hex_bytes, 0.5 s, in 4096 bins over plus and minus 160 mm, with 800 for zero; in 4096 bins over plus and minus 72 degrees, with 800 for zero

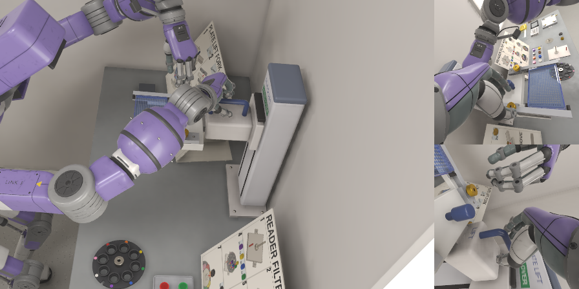R 143 832 856, 63 74 23, -5 -26 97, 42, tips 14 17 124, 25 72 125, 6 75 124, -10 41 62. L 5 813 918, 0 100 0, -54 0 84, 38, tips 15 -21 125, 24 -73 126, 6 -74 125, -10 -40 66. Base. Camera 2026, 10 76 65, 99 -14 0

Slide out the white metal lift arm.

8137FC75180080080099B7F98128038008008008008008008007FF80D80080080080080080099B800800800800800800800800800800800800800800800
